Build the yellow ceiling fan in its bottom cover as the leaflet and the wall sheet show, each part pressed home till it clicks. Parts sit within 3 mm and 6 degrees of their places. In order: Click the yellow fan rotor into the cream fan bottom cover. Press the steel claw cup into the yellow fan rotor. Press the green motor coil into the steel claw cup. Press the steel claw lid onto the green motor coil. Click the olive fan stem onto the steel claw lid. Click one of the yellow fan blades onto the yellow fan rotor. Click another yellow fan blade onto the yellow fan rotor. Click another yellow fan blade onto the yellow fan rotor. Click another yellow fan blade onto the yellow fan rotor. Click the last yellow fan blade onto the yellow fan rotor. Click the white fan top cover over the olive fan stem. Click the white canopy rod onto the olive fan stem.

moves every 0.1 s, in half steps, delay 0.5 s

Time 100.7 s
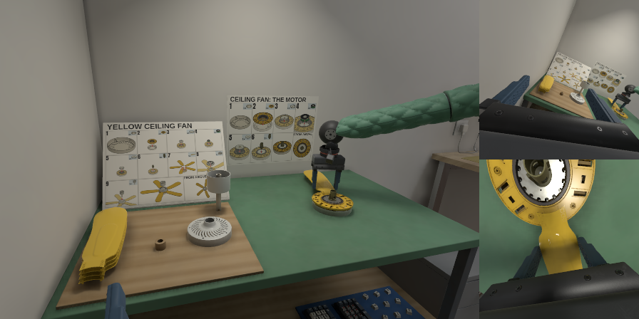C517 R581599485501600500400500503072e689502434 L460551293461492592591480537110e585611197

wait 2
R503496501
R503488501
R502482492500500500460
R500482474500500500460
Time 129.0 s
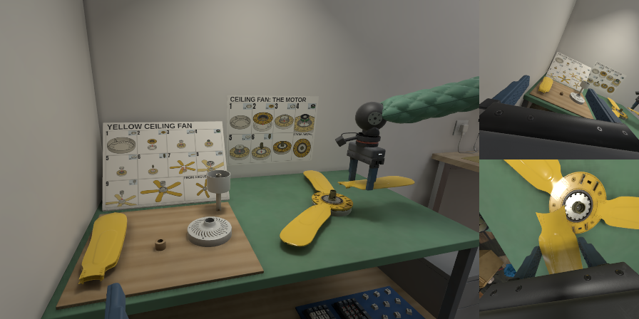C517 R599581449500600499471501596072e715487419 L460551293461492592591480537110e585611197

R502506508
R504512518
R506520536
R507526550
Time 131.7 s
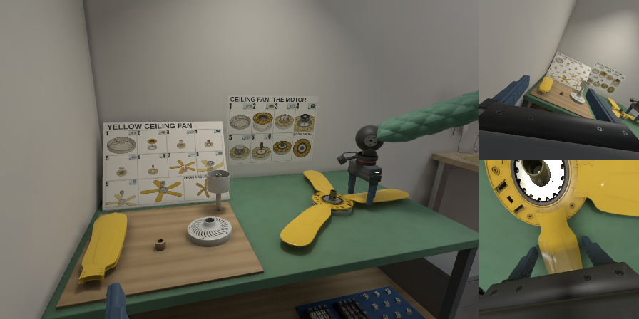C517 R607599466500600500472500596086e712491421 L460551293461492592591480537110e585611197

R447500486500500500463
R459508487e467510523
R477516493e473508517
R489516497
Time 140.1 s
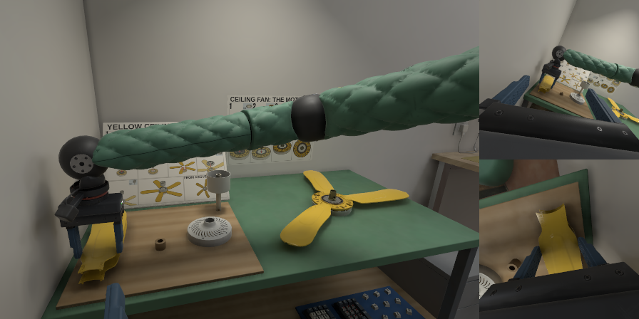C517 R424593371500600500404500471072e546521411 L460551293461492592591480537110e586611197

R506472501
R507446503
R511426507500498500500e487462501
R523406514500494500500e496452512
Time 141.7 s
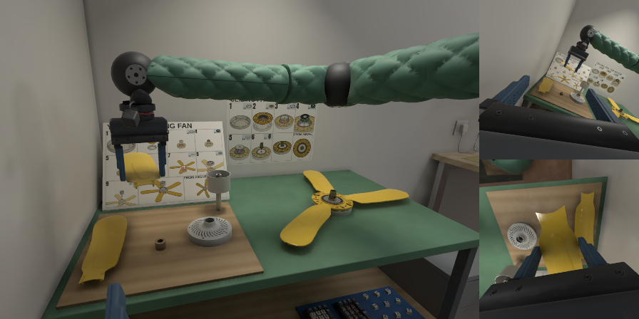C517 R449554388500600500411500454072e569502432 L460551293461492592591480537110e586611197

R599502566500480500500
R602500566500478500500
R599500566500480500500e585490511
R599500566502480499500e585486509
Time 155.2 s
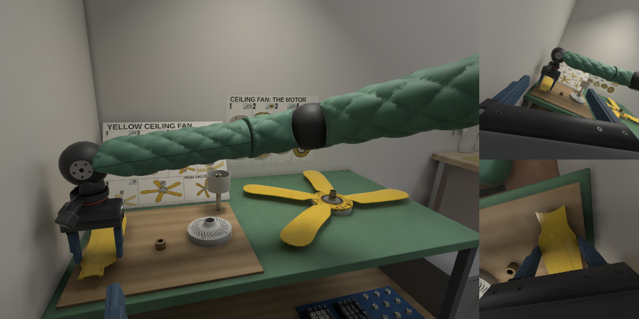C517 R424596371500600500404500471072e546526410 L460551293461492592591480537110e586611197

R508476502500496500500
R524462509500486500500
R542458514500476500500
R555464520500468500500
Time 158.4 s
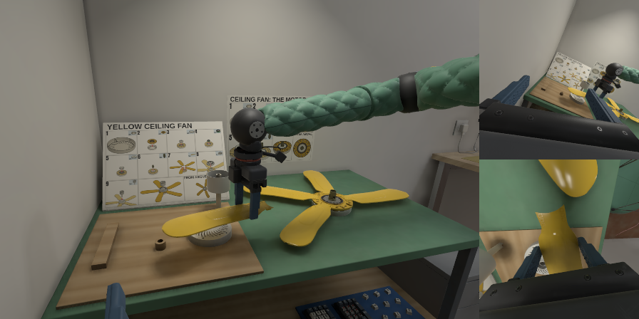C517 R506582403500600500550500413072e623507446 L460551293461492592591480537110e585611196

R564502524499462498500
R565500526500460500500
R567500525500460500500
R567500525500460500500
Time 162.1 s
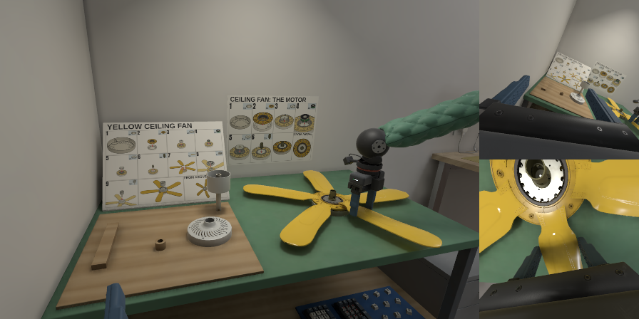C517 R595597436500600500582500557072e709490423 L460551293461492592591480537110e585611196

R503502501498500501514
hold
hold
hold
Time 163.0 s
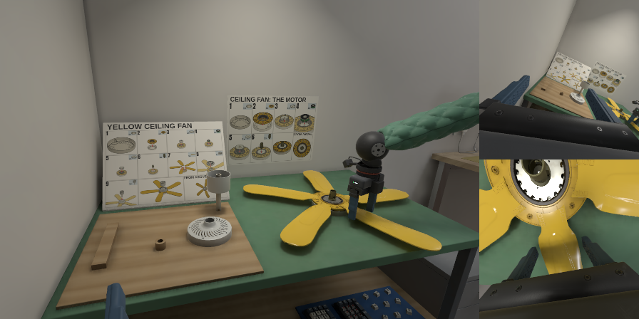C517 R595599435501600499582500557086e709491423 L460551293461492592591480537110e585611196

R475490544500500500460
R471496548500500500467
R475504544e464502525
R481510530
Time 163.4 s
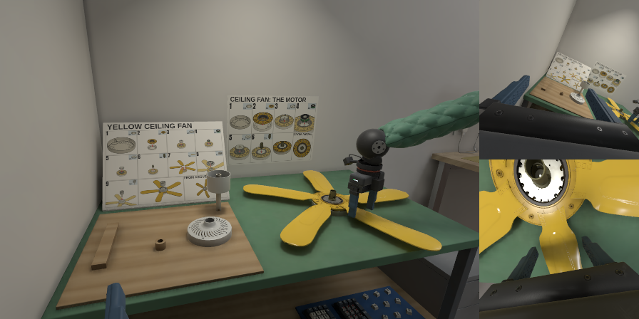C517 R595597436500600499582500557086e710490423 L460551293461492592591480537110e585611196

R492514517
R500520504
R503524501
R503528501
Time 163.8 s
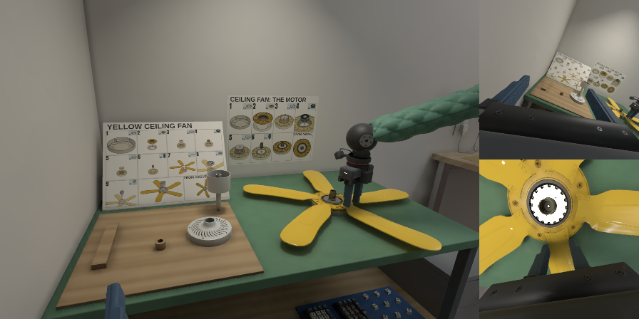C517 R589594445500600499582500557027e705491426 L460551293461492592591480537110e585611197

R503536501
R504540502
R506542501
hold
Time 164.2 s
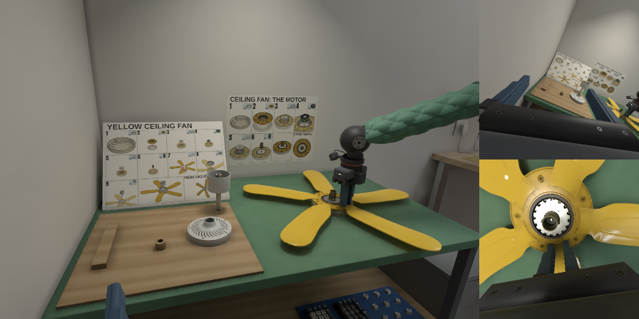C517 R587597448500600500582500557017e701492428 L460551293461492592591480537110e585611196

hold
R506530501
R504516500
R504488500
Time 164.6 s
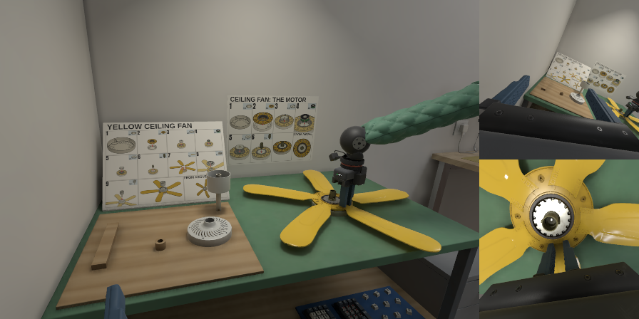C517 R587597448500600500582500557017e701492429 L460551292461492592591480537110e585611197

R502458499
R493428488504500502500
R480420475508498505529
R458436455512494509500
R440456441516492511500
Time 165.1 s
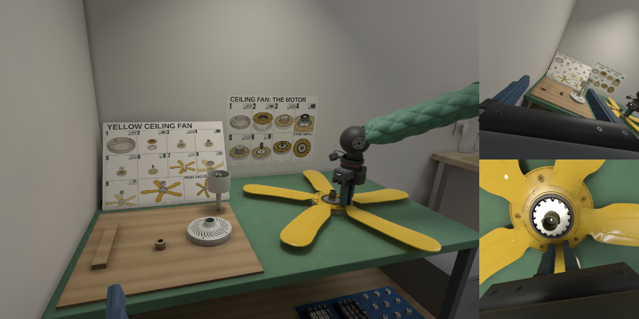C517 R587597448500600500582500557017e701492428 L460552293461492592591480537110e585611197

R431474430518492515500
R426486426519492516500e448506530
R422496426520490518500
R416498429520490518500
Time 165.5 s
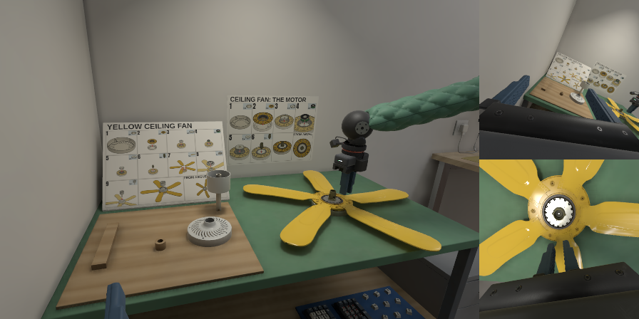C517 R584583444498600503582500558025e704490427 L460551292461492592591480537110e585611196

R414500433518490517500
R408500442518492517500
R401500450519492519500
R397500458519490519500e383530539
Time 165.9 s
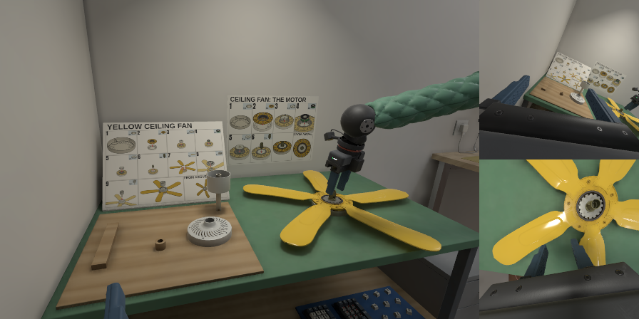C517 R571578432489598515579499562046e699491430 L460551293461492592591480537110e584611197

R393498467519490519500e378528535
R393496475518492517500e380532530
R393498479515492517500e380534522
R389498484515492517500e381530520
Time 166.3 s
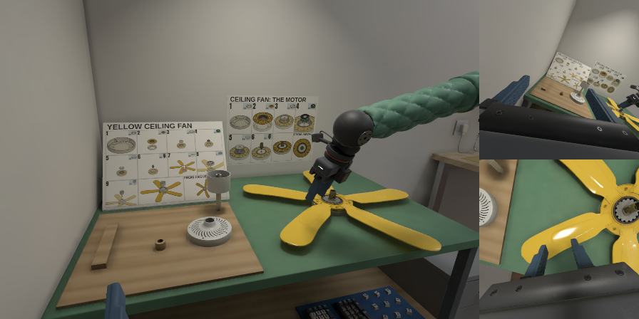C517 R550578417475592528574500567046e684495437 L460551293461492592591480537110e585611197

R392498492515492517500e385528512
R390500493516492518500e387530507
R388504494516492518500
R394506495513492518500
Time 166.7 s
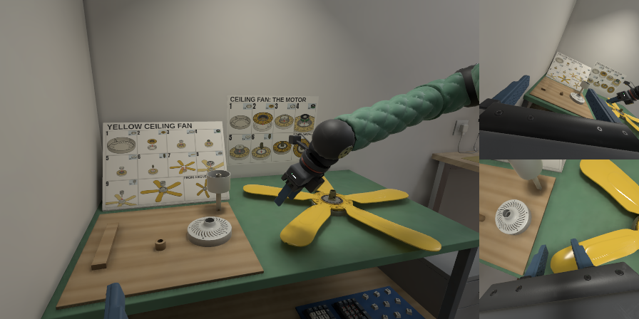C517 R527577410461584538569500572046e662501443 L460551293461492592591480537110e585611197

R406512497511494514500
R425520497510494513500
R451524497508496509500
R479522501
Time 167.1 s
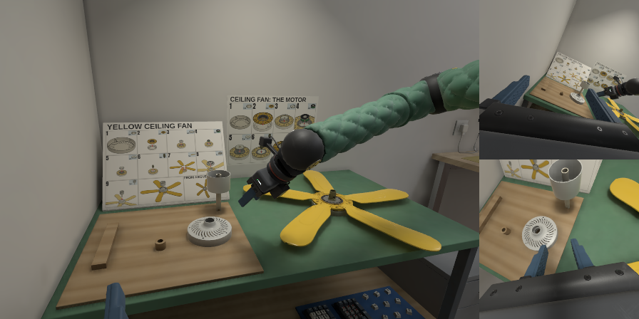C517 R503577408449574544565500576046e641507446 L460551293461492592591480537110e585611197

R496512500
hold
R503502501
hold
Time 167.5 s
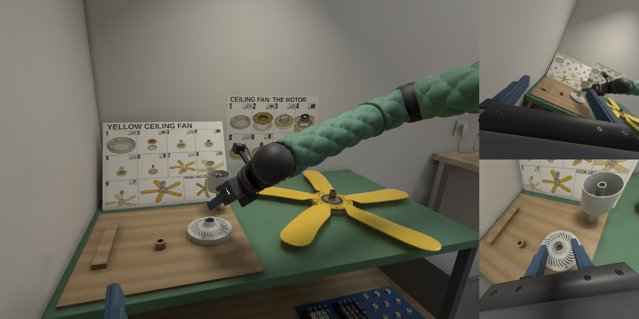C517 R484580407441566547562500579046e624513445 L460551293461492592591480537110e585611196

hold
hold
R497510507
R492524510
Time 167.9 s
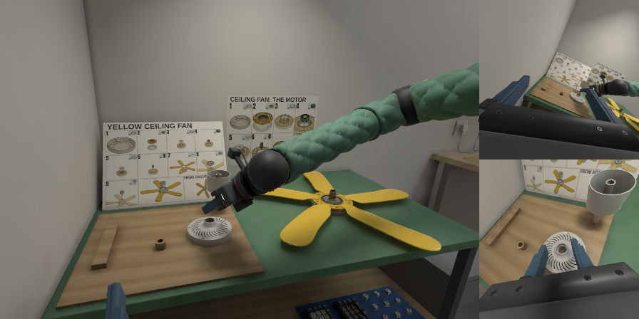C517 R482582406440565547561500579046e622516444 L460551293461492592591480537110e585611196

R488540512
R487548510499500503500
R493542507
R499532503
R504516502
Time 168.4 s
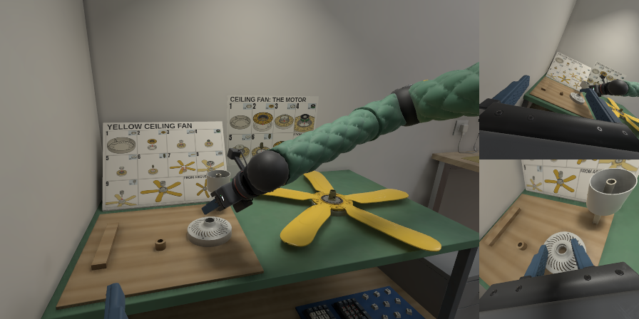C517 R482582407440565547561500579046e621516444 L460551293461492592591480537110e585611196

hold
R503500501
R502500499500500500469
hold
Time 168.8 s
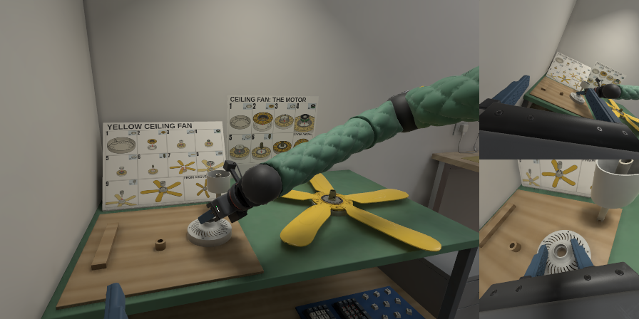C517 R479591409440564547562500579046e619521443 L460551293461492592591480537110e585611196

R503500501
hold
R503498501
R503492501
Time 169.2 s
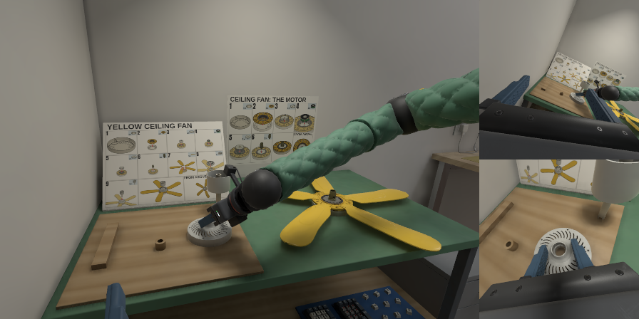C517 R479593409439564547562500579046e620522442 L460551293461492592591480537110e585611196

R503484501
R503470501e482480504
R503462501
R503466501
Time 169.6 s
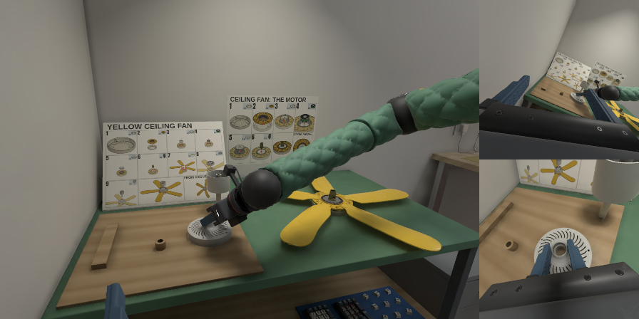C517 R479593409439564547562500579031e619522442 L460551293461492592591480537110e585611196

R503476501
R502488499
R502496499
hold
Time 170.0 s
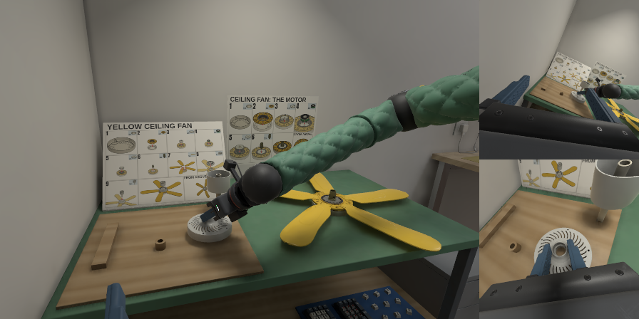C517 R479590409439564547562500579031e620519443 L460551293461492592591480537110e585611196

hold
R510498494
R521492485
R542484472
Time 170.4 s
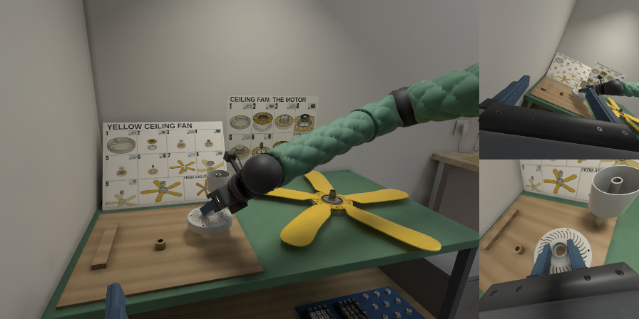C517 R479584409440564547562500579031e620516444 L460551293461492592591480537110e585611196

R557478463
R567472461
R569466467
R565462491
R564460512
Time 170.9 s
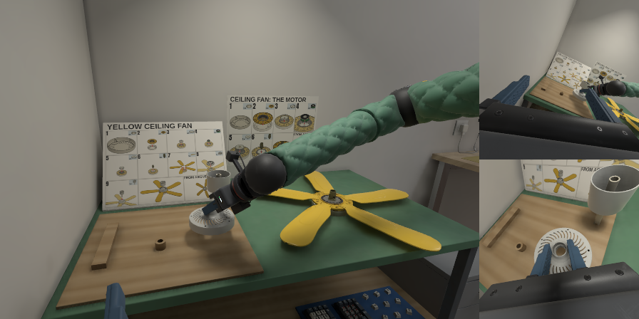C517 R482583407439564547562500579031e621516444 L460551293461492592591480537110e585611196

R575464534
R590468543e594460501
R599476550e607458495
R600484551e609462487
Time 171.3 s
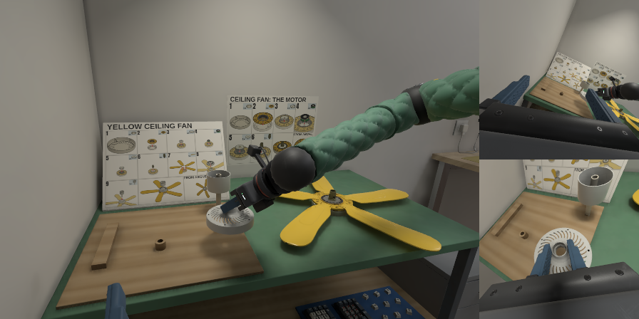C517 R495577399439564547561500579031e629515445 L460551293461492592591480537110e585611196

R602490555
R602494555500498500500
R602500555
R600502556
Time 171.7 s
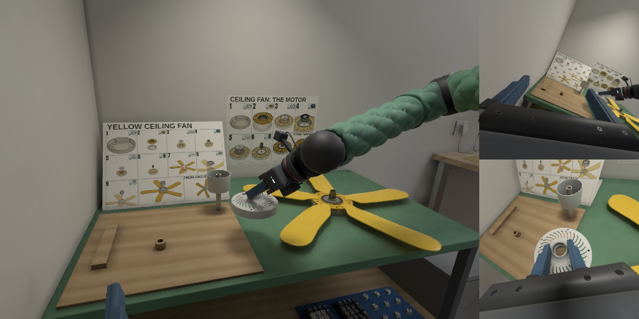C517 R511569406439564547561500579031e648508445 L460551293461492592591480537110e585611196

R603504556
R603506556
R602510555
R601514553
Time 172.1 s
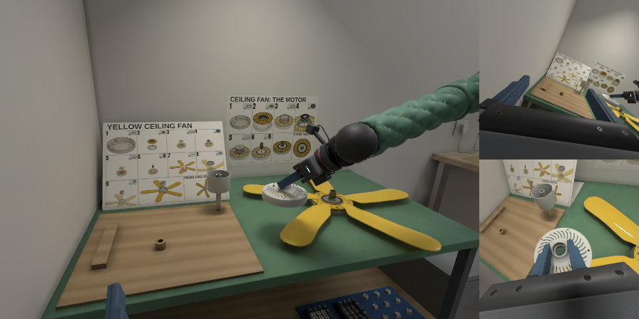C517 R530567416439564547561500579031e676500439 L460551293461492592591480537110e585611196

R591520545
R577522537
R553522526
R532518513
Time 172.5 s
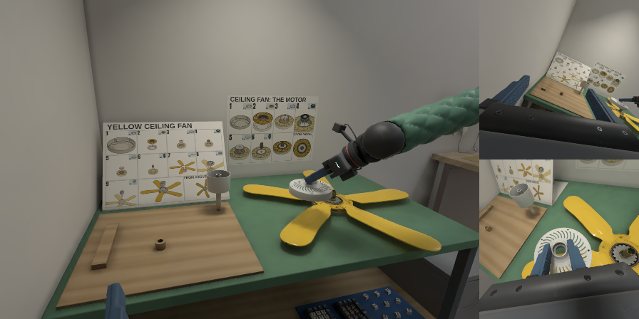C517 R553568429439564546561500579031e701493428 L460551293461492592591480537110e585611196

R513510506
R507504503
hold
hold
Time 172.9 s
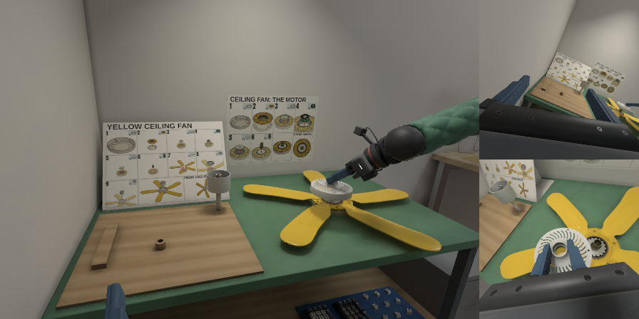C517 R570572438439564546561500579031e718487416 L460551293461492592591480537110e585611196

R506502510499500498500
R507502524496500498500
R513504544494500494500
R517504562492500491500
R520504575490500487500
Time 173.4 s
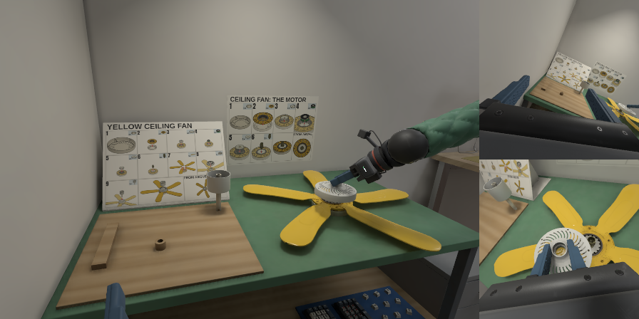C517 R572573439439564546561500579031e721486414 L460551293461492592591480537110e584611197

R519504573490500487500
R517508558494500490500
R512514539496500493500
R509522518
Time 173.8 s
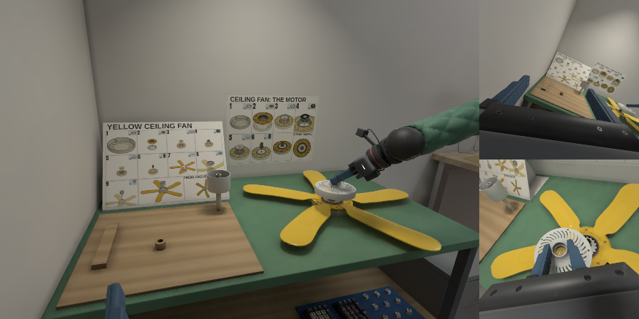C517 R573574444441567545561501579031e721486414 L460551293461492592591480537110e585611197

R506528506
R503532501
R503530501
R503524501
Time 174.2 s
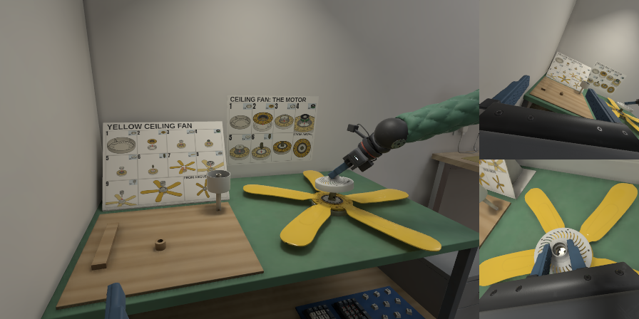C517 R577575458446574540561501580031e721485414 L460551293461492592591480537110e585611197

R502518499
R502512499
R504510500
R503508498
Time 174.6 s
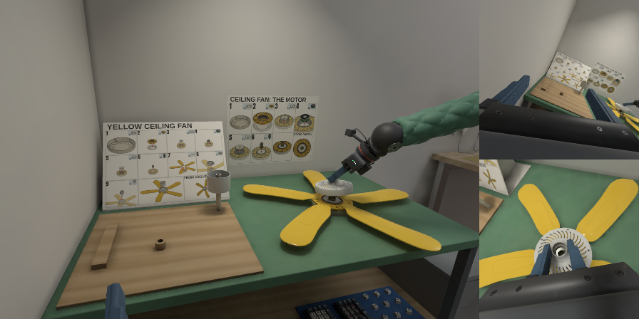C517 R578580460447575540561501580031e719486416 L460551293461492592591480537110e585611196

R502506496
hold
R506502501
R507504503
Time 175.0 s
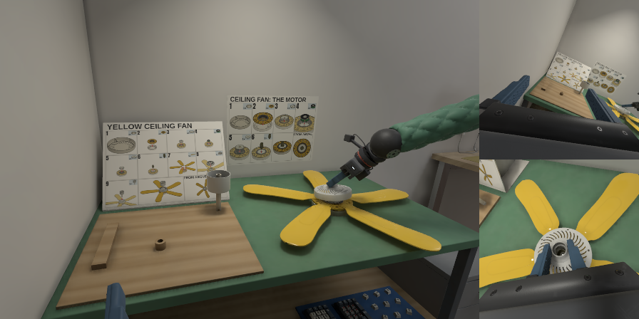C517 R577584460447575540561500579031e718487417 L460551293461492592591480537110e585611196

R507504503
R507502500
hold
R506504499
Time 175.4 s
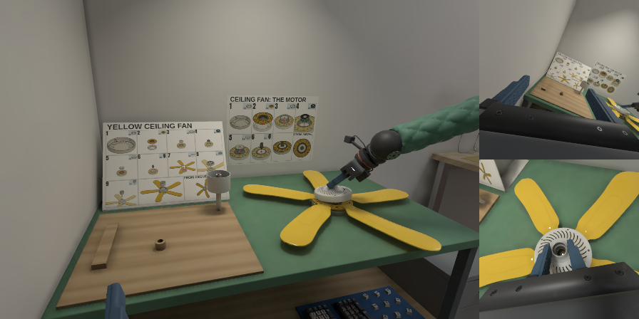C517 R577584460447575540561500579031e717487417 L460551293461492592591480537110e585611196

R505504497
R505502497501500502500
R503500498503500505500
R503500498507500507500
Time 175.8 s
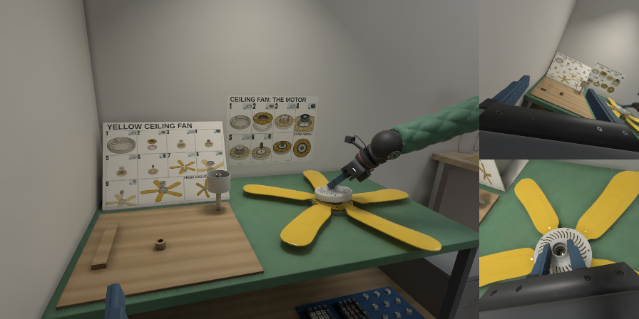C517 R578584460447575539561501580031e718487417 L460551293461492592591480537110e585611196

R503502498508500509500
R504502500506500510500
R504502500506500510500
R503502498506500510500
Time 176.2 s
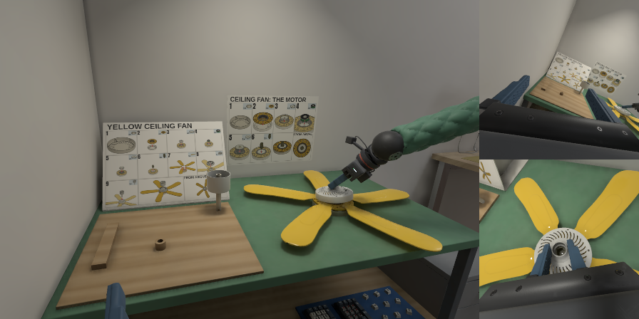C517 R579585460447575540561501579031e718487416 L460551293461492592591480537110e585611196

R502504499507500507500
R503506501503500505500
R501508502
hold
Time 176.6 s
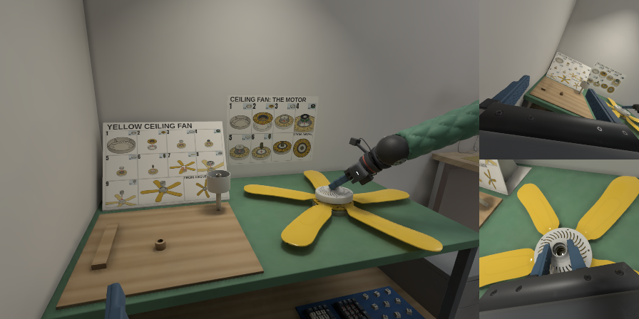C517 R579585459443570543561500579031e719487415 L460551293461492592591480537110e585611196

R502504499
hold
hold
hold
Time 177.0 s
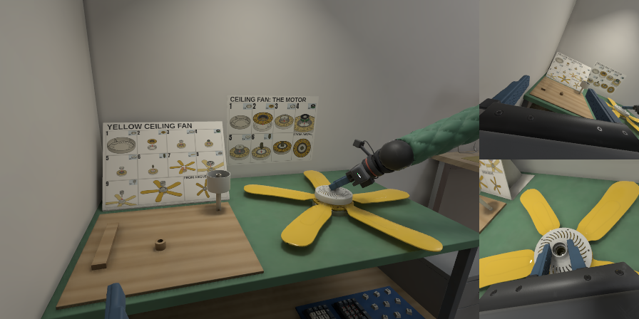C517 R579585459439565546561500579031e720487415 L460551293461492592591480537110e585611196

hold
hold
R502502499
hold
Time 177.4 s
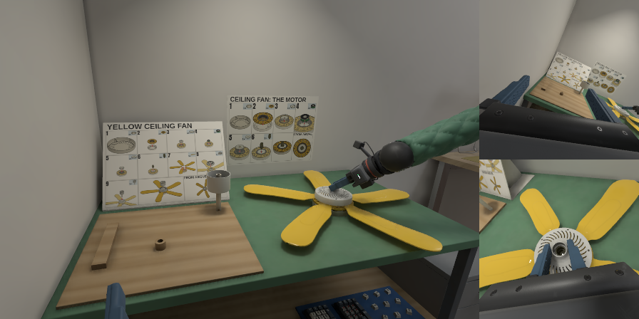C517 R579586459439565546561501579031e719487415 L460551293461492592591480537110e585611196

hold
R502510499
R502518499499500498500
R503524501496500498500
R503530501495500496500
R502530499
hold
R503518501
R503512501497500499500
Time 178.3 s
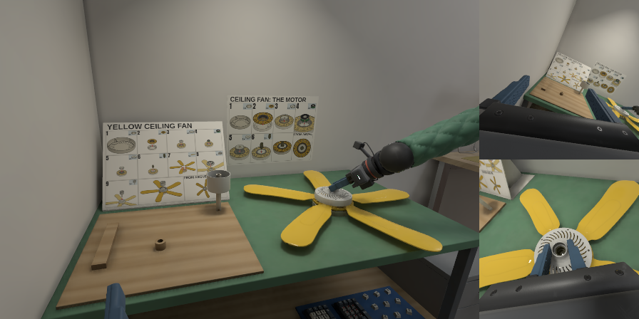C517 R579586459439564547561500579031e719487416 L460551292461492592591480537110e585611196

R502504499
R502496499498500501500
R502490499
R503486501501500502500
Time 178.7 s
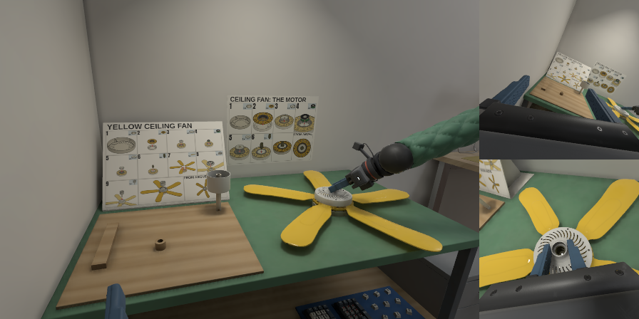C517 R579587459439565547561500579031e719487416 L460552293461492592591480537110e585611197

hold
hold
hold
R503506501
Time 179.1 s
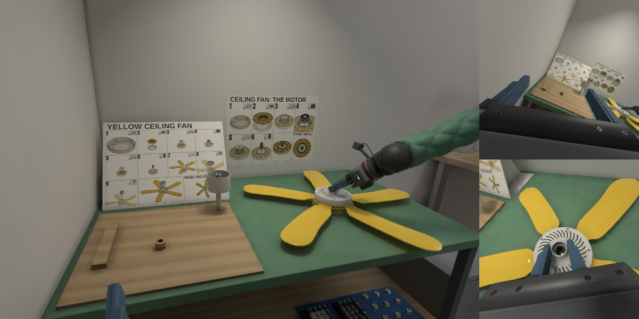C517 R579587459439565546561501579031e719487416 L460552293461492592591480537110e584611197

R502512499500500500515
R503512498
hold
hold
R503500501
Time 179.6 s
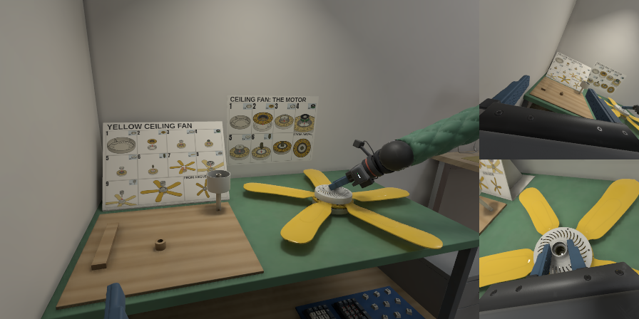C517 R579585459439564546561501579031e720487415 L460551293461492592591480537110e584611196

R503492501
R500480500
R492464498
R476452496
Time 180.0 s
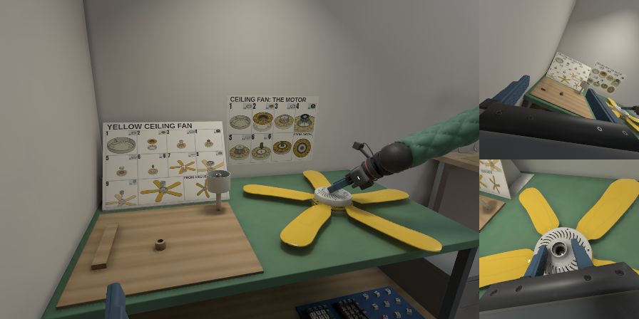C517 R579587459439565546561500579046e719487416 L460551293461492592591480537110e584611196

R455444492
R436442488
R422442484500504500500
R414444483501506502540e438518548
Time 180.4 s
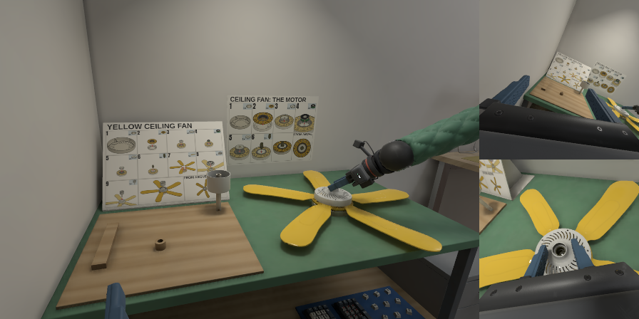C517 R579585459439565546561500579046e720487415 L460551293461492592591480537110e585611196

R406448481501506502540e421516555 Le496502498
R404456482501508502540
R399462480500510500527
R393468479500512500500
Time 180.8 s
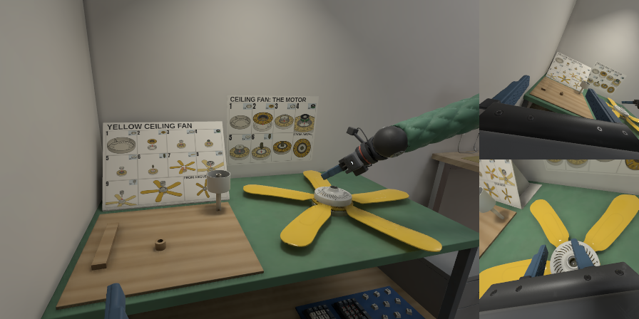C517 R570573457439565546561500579046e717487417 L460551293461492592591480537110e584611196

R399482480500512500500
R399488480501514502500
R400494482501514502500e362522550
R398500479503514501500e354522545
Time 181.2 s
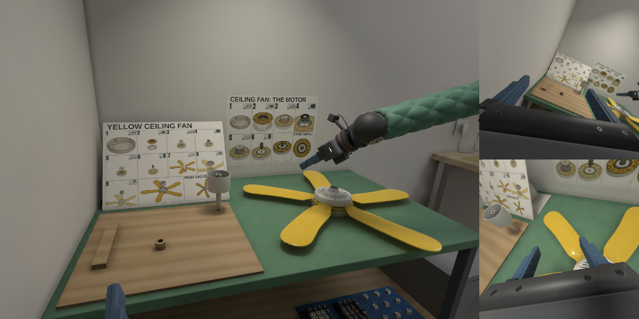C517 R551563454441564549565501576086e705490426 L460552293461492592591480537110e585611197

R396502480503516501500e353522539
R399506480501516502500
R399508480501514502500
R401512481500512500500
